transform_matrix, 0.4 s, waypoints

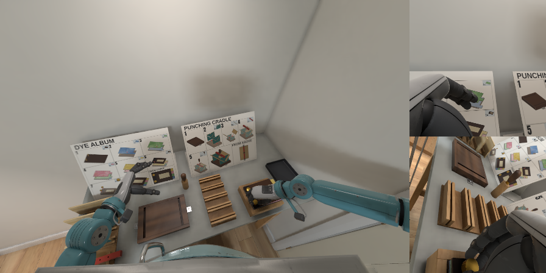R 313 -239 74, 0 -1 -100, 33 94 -1, 13, tips 15 33 124, 24 60 125, 6 61 125. L 360 191 230, 49 -60 -63, -87 -39 -30, 96, tips 15 12 123, 21 -106 124, 4 -106 125. Base. Camera 101 -2 717, 70 -2 -72, -3 -100 0
right matrix: -0.943 0.332 -0.005 0.313 0.332 0.943 -0.014 -0.239 0.000 -0.015 -1.000 0.074; gripper: 0.013; thumb: 0.015 0.033 0.124; index: 0.024 0.060 0.125; middle: 0.006 0.061 0.125
left matrix: 0.066 -0.867 0.494 0.360 -0.697 -0.395 -0.599 0.191 0.714 -0.305 -0.630 0.230; gripper: 0.096; thumb: 0.015 0.012 0.123; index: 0.021 -0.106 0.124; middle: 0.004 -0.106 0.125
base: 0.000 0.000 0.000

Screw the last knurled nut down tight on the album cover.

right matrix: -0.585 0.811 -0.004 0.311 0.811 0.585 -0.003 -0.235 0.000 -0.005 -1.000 0.074; gripper: 0.000; thumb: 0.017 0.044 0.121; index: 0.023 0.055 0.123; middle: 0.006 0.057 0.124
left matrix: 0.066 -0.867 0.495 0.360 -0.697 -0.395 -0.599 0.191 0.714 -0.305 -0.630 0.230
